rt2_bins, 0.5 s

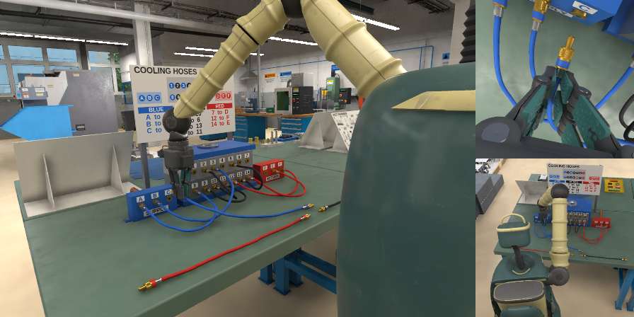R 756 -143 95, 2 0 -100, -19 -98 0, 9. Base. Camera 73 458 391, 59 -78 -21, -80 -59 -3

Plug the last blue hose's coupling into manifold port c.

0 141 126 104 127 128 121 254 128 128 128
